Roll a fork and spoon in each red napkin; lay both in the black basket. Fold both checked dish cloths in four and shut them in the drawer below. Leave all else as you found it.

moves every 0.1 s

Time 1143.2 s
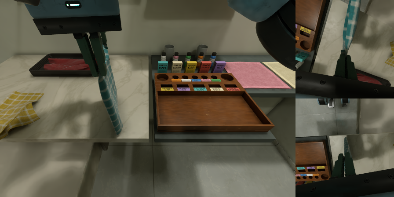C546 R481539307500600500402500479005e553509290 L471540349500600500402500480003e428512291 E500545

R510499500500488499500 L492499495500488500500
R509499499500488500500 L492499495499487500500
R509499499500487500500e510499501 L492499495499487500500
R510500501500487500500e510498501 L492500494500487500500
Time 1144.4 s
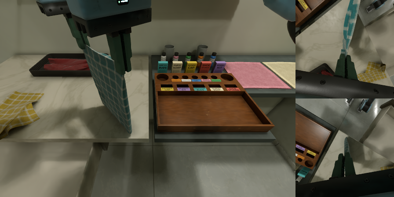C546 R493539309499600500430500428004e565509292 L462540339500600500430500429003e413511286 E500545

R507500504500487499500e505497499 L495500490499487500500
R506500505500487499500e506492496 L495500489500487500500
R506500505500487500500e506495498 L495500489500487500500
R506500505499487500500e505501500 L495500489500487500500
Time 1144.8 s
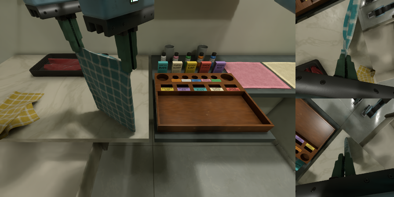C546 R496539312500600500446500416004e567508291 L460540335500600500445500416003e409511284 E500545

R506500505499487500500 L496500489500487500500
R506500505500487500500 L495500489500486500500
R506499505501487500500 L496500490500487500500e492495493
R505500505500487500500 L497500489500487500500
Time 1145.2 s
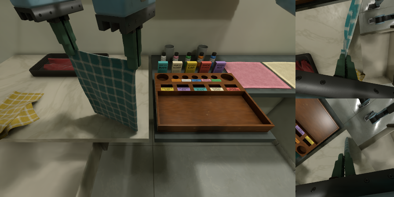C546 R498539314500600500464500407004e569509292 L458540330501600500463500407003e404510281 E500545

R504500506499487500500e501497499 L498500488500487501500
R503500506500487500500e501492497 L498500489500487501500
R502500506500488500500e501496498 L498500488499488500500
R502500506500488500500 L498500488499488500500
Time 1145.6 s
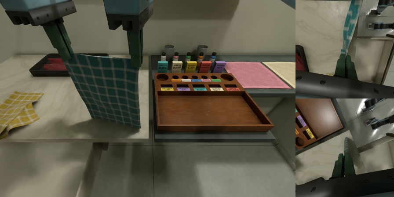C546 R500539316500600500482500402004e569508291 L457540325500600500482500402003e401509279 E500545

R502500506500487499500 L498500488500487500500
R503500506500487500500 L499500488500487500500
R503500505500488500500 L499500489500488500500
R502500504500493500500 L499500494500493500500
